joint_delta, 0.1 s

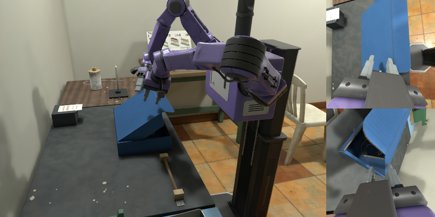R joints 149 5 -32 125 -126 76 -78, 435 -291 144, 37 66 -66, 38 54 75, 39. L joints 131 40 62 123 -50 -51 -19, 418 7 224, 16 -49 -86, -95 17 -28, 38. Torso joints 713. Base. Camera 560 968 626, -18 -89 -42, -98 19 0

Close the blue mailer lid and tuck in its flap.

R499501500499500499499499 L537331505422568428644500 B500500500
